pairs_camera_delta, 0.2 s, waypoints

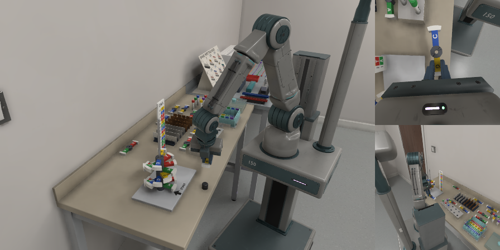R 77 138 1062, 8 69 72, 96 13 -23, 14. Base. Camera 1491, 2 -89 -46

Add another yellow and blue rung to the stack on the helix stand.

position x=-18 y=-39 z=-35 rotation rx=+0.1 ry=-6.7 rz=-3.4 grip=-14 | base forward=+0 left=+0 turn_left=+0.0
